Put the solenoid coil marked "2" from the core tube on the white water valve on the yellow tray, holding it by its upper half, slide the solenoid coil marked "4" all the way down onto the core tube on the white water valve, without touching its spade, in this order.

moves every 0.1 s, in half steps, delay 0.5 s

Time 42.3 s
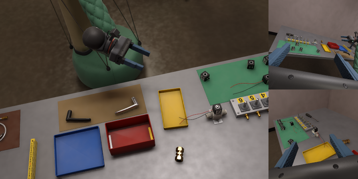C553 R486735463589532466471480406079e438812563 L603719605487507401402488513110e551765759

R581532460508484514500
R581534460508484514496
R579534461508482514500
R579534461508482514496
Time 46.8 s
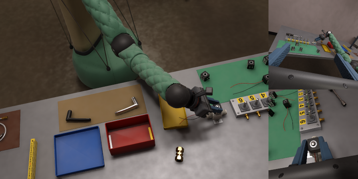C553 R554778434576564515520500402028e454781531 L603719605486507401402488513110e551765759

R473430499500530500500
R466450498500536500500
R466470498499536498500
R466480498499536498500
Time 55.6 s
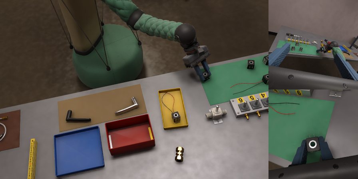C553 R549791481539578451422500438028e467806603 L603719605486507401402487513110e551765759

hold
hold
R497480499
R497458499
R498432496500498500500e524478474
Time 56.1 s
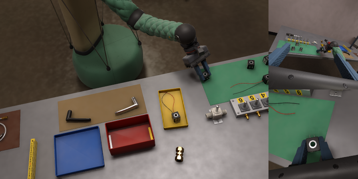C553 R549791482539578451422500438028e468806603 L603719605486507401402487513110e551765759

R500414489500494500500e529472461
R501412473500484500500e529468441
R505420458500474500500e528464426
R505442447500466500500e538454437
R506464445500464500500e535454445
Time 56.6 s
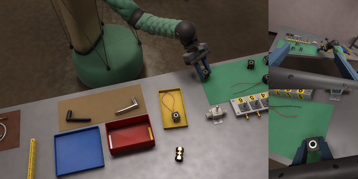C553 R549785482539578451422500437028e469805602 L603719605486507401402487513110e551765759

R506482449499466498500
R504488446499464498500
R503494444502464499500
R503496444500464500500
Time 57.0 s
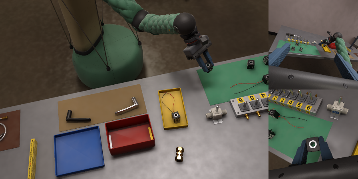C553 R550768475546578457432500426028e475798591 L603719605487507401402487513110e551765759

R503496448499464498500
R504496446499464498500e475474408
R502496446500466500500e472470407
R500498445500466500500e480462415
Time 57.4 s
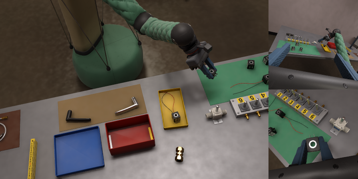C553 R552765463556578471455500411028e479791577 L603719605487507401402487513110e551765759

R502496446501464497500
R503498448500466500500
R503504453500468500500
R500512461500472500500
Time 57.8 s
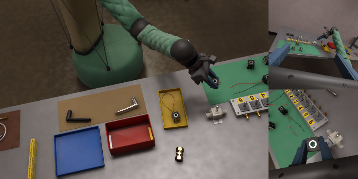C553 R553764451561578488481500402028e476785559 L603719605487507401402487513110e551765759

R499520474499482498500
R499524487499492498500
R499516498
hold
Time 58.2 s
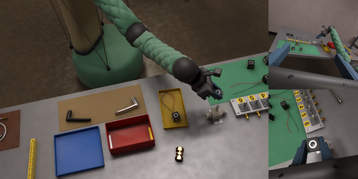C553 R555765439562578505508500400028e472776542 L603719605487507401402488513110e551765759

hold
hold
hold
hold
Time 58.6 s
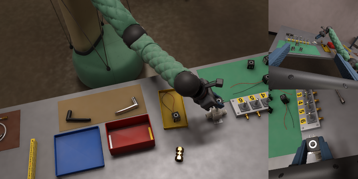C553 R555770434562578512519500402028e469770534 L603719605487507401402488513110e551765759

R500494504
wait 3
R497502503
R497508503
R498512501
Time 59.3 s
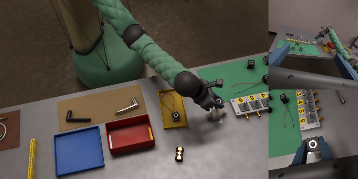C553 R555770434562578512519500402028e469771534 L603719605486507401402488513110e551765759

R498510501
R499506503
hold
hold
R499508503
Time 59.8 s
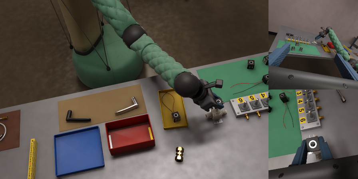C553 R555772434562578512519500402028e469771535 L603719605487507401402488513110e551765759

R499522503
R499528503
R499524503
R499516503
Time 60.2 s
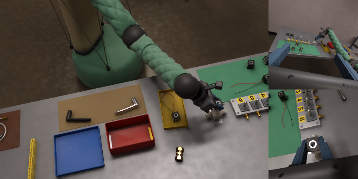C553 R555774434562578512519500402028e469772535 L603719605486507401402488513110e551765759

R499508503
R499502503
hold
hold
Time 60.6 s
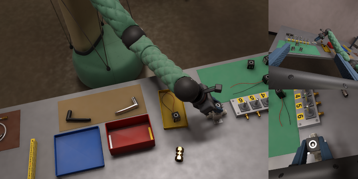C553 R555779434562578512519500402028e468774536 L603719605487507401402488513110e551765759

R499502503500500500528
hold
hold
hold
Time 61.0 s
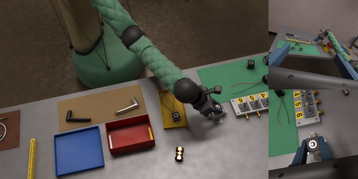C553 R555781434562578512519500402028e467775536 L603719605487507401402488513110e551765759

R498496501
L497496503
R496492502
R494480501
R489464500500500500505
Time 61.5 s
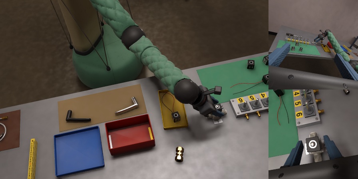C553 R555782434562578512519500402056e467775536 L603719605486507401402487513110e551765759

R479442498
R468426497500500500519
R456424494
R448434492500500500505
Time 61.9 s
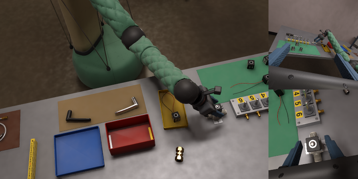C553 R554781434562578512519500402056e467775536 L603719605487507401402488513110e551765760

R457452493
R472466495
R487484499
hold
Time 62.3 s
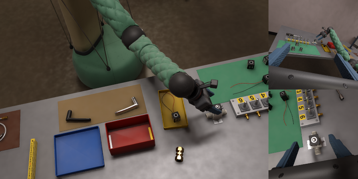C553 R550770433562578512519500402075e468773534 L603719605486507401402488513110e551765759

hold
R499494503
hold
hold
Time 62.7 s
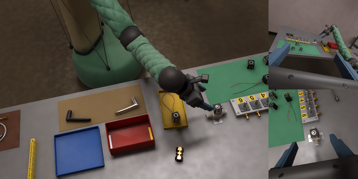C553 R542760432562578512519500402080e466771531 L603719605487507401402488513110e551765760

hold
R499496503
hold
hold
hold
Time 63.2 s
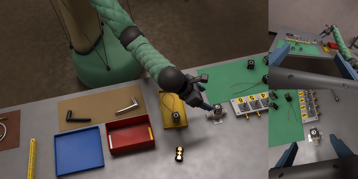C553 R541759431562578512519500402080e466771531 L603719605486507401402488513110e551765759

hold
hold
hold
hold
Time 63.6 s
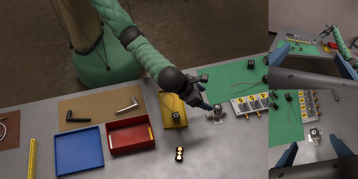C553 R541759432562578512519500402080e466771531 L603719605487507401402488513110e551765759

hold
hold
hold
hold
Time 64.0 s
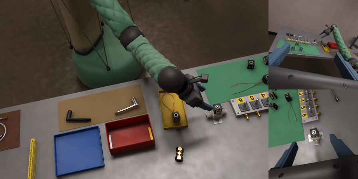C553 R541759432562578512519500402080e466771531 L603719605487507401402488513110e551765759

done
